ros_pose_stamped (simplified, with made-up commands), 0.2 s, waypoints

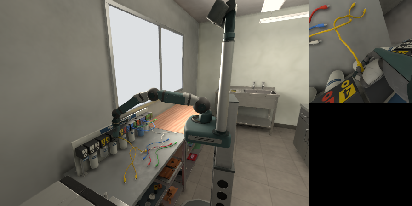R 735 48 171, 26 -57 -78, -9 79 -61, 0, tips 25 40 104, 18 61 107, 6 46 63. Base. Camera -3 1002 768, 36 -90 -25, -93 -37 -4
pose: {position: {x: 0.7350, y: 0.0476, z: 0.1709}, orientation: {x: -0.087, y: 0.939, z: -0.314, w: 0.111}}
gripper: {position: 0.0000}
thumb: {thumb_x: 0.0250, thumb_y: 0.0400, thumb_z: 0.1038}
index: {index_x: 0.0181, index_y: 0.0607, index_z: 0.1068}
middle: {middle_x: 0.0063, middle_y: 0.0456, middle_z: 0.0627}
base: {forward: 0.0000, left: 0.0000, turn_left: 0.000}

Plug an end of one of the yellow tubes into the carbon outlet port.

pose: {position: {x: 0.7350, y: 0.0476, z: 0.1689}, orientation: {x: -0.085, y: 0.939, z: -0.316, w: 0.109}}
thumb: {thumb_x: 0.0239, thumb_y: 0.0439, thumb_z: 0.1018}
index: {index_x: 0.0191, index_y: 0.0546, index_z: 0.1048}
middle: {middle_x: 0.0063, middle_y: 0.0455, middle_z: 0.0627}
base: {forward: 0.0001, left: 0.0000, turn_left: 0.000}
